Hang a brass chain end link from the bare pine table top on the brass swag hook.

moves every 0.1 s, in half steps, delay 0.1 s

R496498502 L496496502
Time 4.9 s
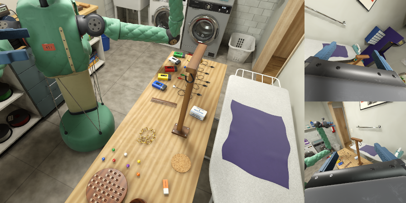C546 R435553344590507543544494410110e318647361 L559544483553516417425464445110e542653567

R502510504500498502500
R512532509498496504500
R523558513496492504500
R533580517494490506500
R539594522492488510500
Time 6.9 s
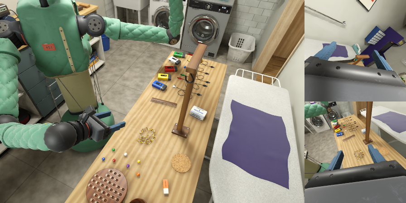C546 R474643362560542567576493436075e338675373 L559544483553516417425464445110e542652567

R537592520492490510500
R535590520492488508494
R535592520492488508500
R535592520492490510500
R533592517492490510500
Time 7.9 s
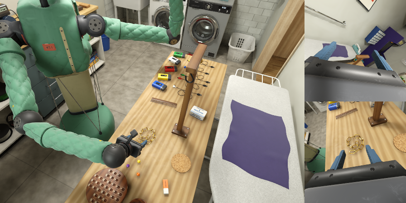C546 R495693371537559571589500454062e358679384 L559544483553516417425464445110e542652567

R504518506
R500504504498500500500
hold
hold
hold
hold
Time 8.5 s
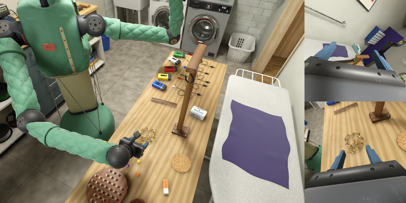C546 R496697372536561571589500455062e361679385 L559544483553516417425464445110e542652567

hold
R496492502e520496509
Re520498511
hold
hold
R507498518500498500467
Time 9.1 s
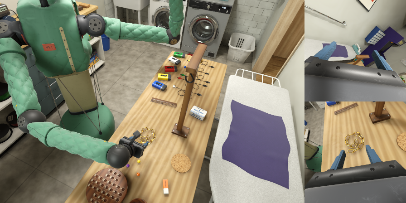C546 R496697372536561571589500455062e361680386 L559544483553516417425464445110e542652567

R516502539
R524508553500498500500
R525514559500498500500
R527520561500498500500 L496496502
R526528555500498500500
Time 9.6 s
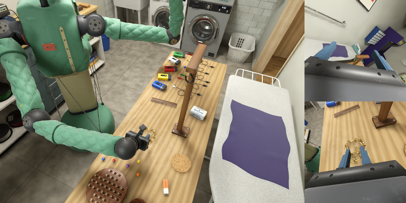C546 R502700384534561572590500457029e364682389 L559544483553516417425464445110e542652567

R520536545
R512544535500498500500
R505540518
R502530508
R498520504
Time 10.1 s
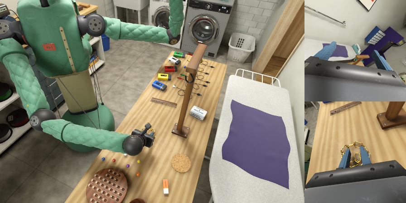C546 R506711393533561572591500458029e368687394 L559544483553516417425464445110e542652567

R496514502
R494506492
R493500486
R493500488498500500471
hold
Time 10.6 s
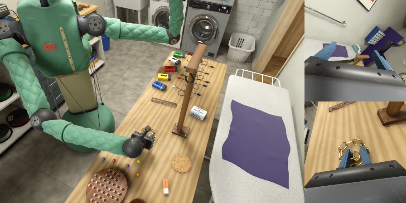C546 R506714392533560573591500459029e368688395 L559544483553516417425464445110e542652567

hold
R496500498 L496496500
hold
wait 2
R498500500 L496496502
hold
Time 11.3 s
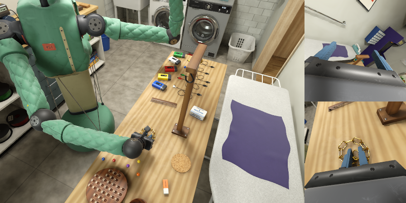C546 R506714391533561572591500459019e368688395 L559544483553516417425464445110e542652567

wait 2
R498482502500502500500
R502460504500506500500
R510434510500516496500
R515416519502526494500e490506498
R523406527504532492500
